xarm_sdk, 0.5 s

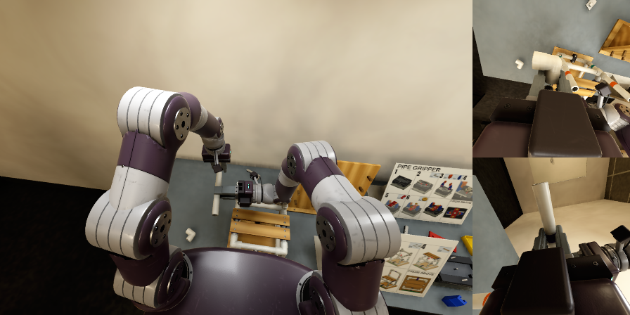R 339 119 377, -10 100 -1, -1 0 100, 20. L 447 129 375, 6 -6 -100, 8 -99 6, 27. Base. Camera 18 10 990, 62 8 -78, 13 -99 0
right.set_servo_cartesian([338.9, 118.8, 377.3, 90.3, 0.3, -174.5])
right.set_gripper_position(179)
left.set_servo_cartesian([446.7, 129.2, 374.7, 176.4, -3.0, 4.8])
left.set_gripper_position(240)
base.move(0.0, 0.0, 0.0)

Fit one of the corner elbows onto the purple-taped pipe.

right.set_servo_cartesian([338.5, 118.0, 377.4, 90.3, 0.3, -174.5])
right.set_gripper_position(0)
left.set_servo_cartesian([442.3, 129.0, 377.6, 176.5, -4.4, 5.7])
left.set_gripper_position(153)
